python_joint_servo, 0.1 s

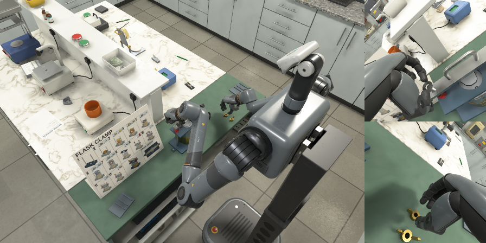R joints 2 63 -50 118 2 -51 73, 454 -242 955, 0 0 -100, 100 -2 0, 27, tips 17 25 123, 25 68 125, 6 68 125, -13 40 67. L joints 13 33 -36 128 7 -91 50, 498 133 1111, -1 1 -100, -100 -2 1, 7, tips 18 -30 107, 25 -63 108, 6 -45 65, -13 -42 58. Torso joints 867. Base. Camera -144 700 2180, 46 -44 -78, -69 -72 0
right.servo_j([0.030, 1.095, -0.867, 2.064, 0.026, -0.893, 1.279])
right.gripper.move(0.027)
right.move_thumb(0.017, 0.025, 0.123)
right.move_index(0.025, 0.068, 0.125)
right.move_middle(0.006, 0.068, 0.125)
right.move_ring(-0.013, 0.040, 0.067)
left.servo_j([0.222, 0.584, -0.633, 2.231, 0.128, -1.584, 0.879])
left.gripper.move(0.007)
left.move_thumb(0.018, -0.030, 0.107)
left.move_index(0.025, -0.063, 0.108)
left.move_middle(0.006, -0.045, 0.065)
left.move_ring(-0.013, -0.042, 0.058)
torso.move(0.867)
base.move(0.000, 0.000, 0.000)

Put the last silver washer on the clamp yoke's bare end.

right.move_thumb(0.017, 0.025, 0.124)
right.move_index(0.026, 0.068, 0.125)
left.servo_j([0.215, 0.584, -0.638, 2.222, 0.121, -1.569, 0.880])
left.gripper.move(0.004)
left.move_thumb(0.018, -0.032, 0.106)
left.move_index(0.025, -0.060, 0.107)
left.move_middle(0.006, -0.044, 0.065)
